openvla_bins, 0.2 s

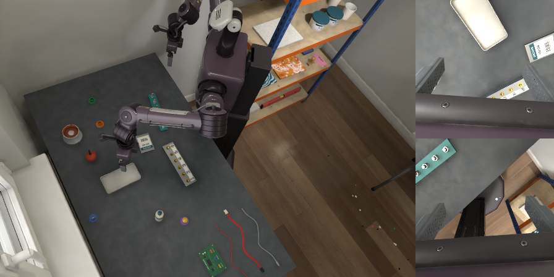R -180 -417 1609, -18 46 87, 12 -87 49, 110. L -332 73 1328, -18 46 87, 12 -87 49, 110. Base. Camera 1489, 18 -46 -87

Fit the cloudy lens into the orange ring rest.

128 128 128 128 128 128 255 128 128 128 128 128 128 255 126 132 105
